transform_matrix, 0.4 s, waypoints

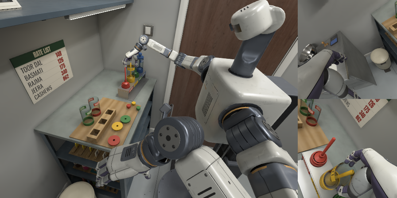R 550 -573 1078, -1 0 -100, 95 33 -1, 60, tips 15 9 125, 24 84 125, 6 84 125, -10 40 61, -21 40 55. L 399 310 1185, 0 0 -100, -100 0 0, 96, tips 15 12 123, 21 -106 124, 4 -106 125, -13 -107 122, -28 -104 102. Base. Camera 350 499 1589, 2 -79 -61, -99 -9 7
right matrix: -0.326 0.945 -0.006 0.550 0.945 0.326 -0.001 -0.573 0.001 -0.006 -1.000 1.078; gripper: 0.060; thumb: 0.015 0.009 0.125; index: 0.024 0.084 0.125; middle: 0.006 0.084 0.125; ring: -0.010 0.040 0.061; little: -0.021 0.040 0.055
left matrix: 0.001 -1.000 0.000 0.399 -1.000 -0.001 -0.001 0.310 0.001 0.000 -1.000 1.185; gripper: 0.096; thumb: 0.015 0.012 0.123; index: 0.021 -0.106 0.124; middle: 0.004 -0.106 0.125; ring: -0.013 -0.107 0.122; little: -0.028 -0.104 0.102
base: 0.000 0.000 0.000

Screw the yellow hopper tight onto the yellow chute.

right matrix: 0.478 0.878 -0.009 0.551 0.878 -0.478 -0.002 -0.573 -0.006 -0.007 -1.000 1.077; gripper: 0.045; thumb: 0.017 0.028 0.123; index: 0.023 0.074 0.125; middle: 0.006 0.076 0.124; ring: -0.010 0.041 0.058; little: -0.021 0.041 0.052
left matrix: 0.001 -1.000 0.000 0.400 -1.000 -0.001 -0.001 0.310 0.001 0.000 -1.000 1.185
